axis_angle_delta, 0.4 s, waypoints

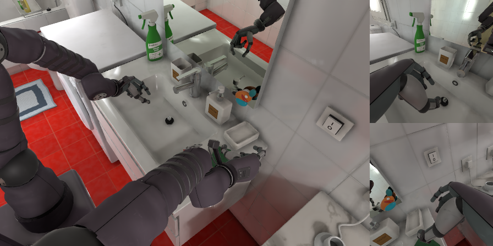R 639 -134 278, 56 61 -56, 76 -65 6, 53, tips 15 -5 140, 15 89 141, 7 35 80, -9 32 70, -22 32 62. L 559 315 189, 55 -35 -76, -53 -85 0, 19, tips 15 -17 139, 15 -66 141, 7 -35 79, -9 -32 70, -23 -32 63. Camera 243 -373 919, 38 51 -77, 81 -59 1

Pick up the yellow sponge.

right position: -1.3 1.2 -3.2; rotation: -0.34 0.62 -0.70 23.0; gripper: 5.3; thumb: 0.0 0.0 0.0; index: 0.0 0.0 0.0; middle: 0.0 0.0 0.0; ring: 0.0 0.0 0.0; little: 0.0 0.0 0.0
left position: -12.6 0.0 6.2; rotation: -0.12 -0.12 -0.99 21.2; gripper: 1.8; thumb: -0.1 0.0 0.0; index: 0.0 0.0 0.0; middle: 0.0 0.0 0.0; ring: 0.0 0.0 0.0; little: 0.0 0.0 0.0
